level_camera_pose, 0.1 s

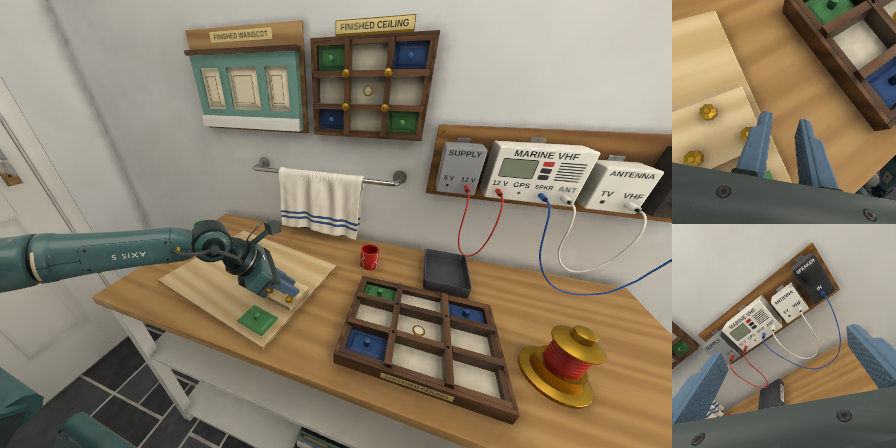R 520 92 51, 31 7 95, 86 40 -31, 110. L -104 400 409, 56 79 26, 41 0 -91, 23. Base. Head 21 30. Camera 500, 0 50 87, 100 0 0
R630523263531507595586540469110 L474600352556579526541500409023 B500500500 E500500

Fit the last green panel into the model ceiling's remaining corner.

L461601349558579522535500406023
